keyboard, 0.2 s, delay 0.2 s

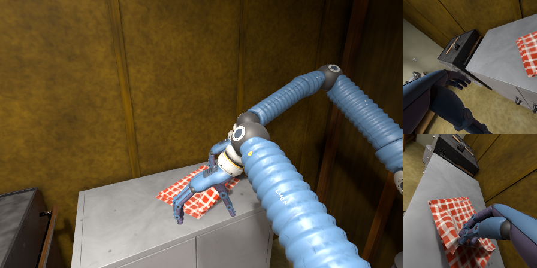R 73 443 768, 0 100 0, -99 0 16, 0, tips 14 31 144, 23 43 143, 7 47 142, -10 42 138. L 10 388 462, 0 100 0, 100 0 3, 116, tips 15 27 139, 23 -111 142, 6 -111 142, -10 -112 137. Camera 1455, 0 33 94, 100 1 0

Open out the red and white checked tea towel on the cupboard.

R> d11 f22 s3 e1
